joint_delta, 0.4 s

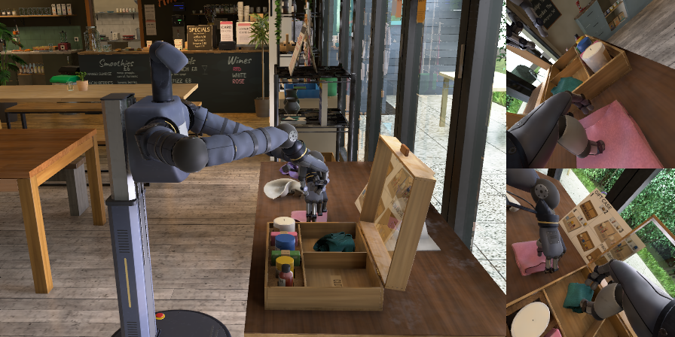R joints 104 63 -101 106 87 -53 15, 562 -248 204, 1 0 -100, 86 50 1, 26, tips 15 26 124, 24 68 125, 6 67 125, -10 40 66, -22 40 60. L joints 67 10 -74 63 94 -59 -48, 570 -85 34, 0 -7 -100, 0 100 -7, 62, tips 16 -9 124, 24 -86 125, 7 -85 125, -10 -40 66, -22 -40 59. Torso joints 680. Base. Camera 470 -1740 743, -6 95 -30, 100 6 -2

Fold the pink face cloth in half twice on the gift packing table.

R500500500500500500500499t500500500i500500500m500500500r500500500l500500500 L500504499504498499502501t499501500i500500500m500500500r500500500l500500499 B500500500
